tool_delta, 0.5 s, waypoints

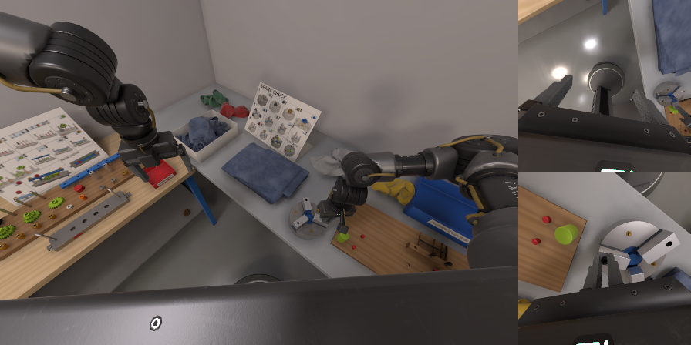R 266 650 257, 0 100 0, -100 0 -6, 12. L -259 391 293, 0 100 0, 96 0 28, 110. Base. Camera 760, 0 80 60, 100 0 0

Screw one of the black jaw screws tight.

R500500500500500463510 L500500500 B500500500
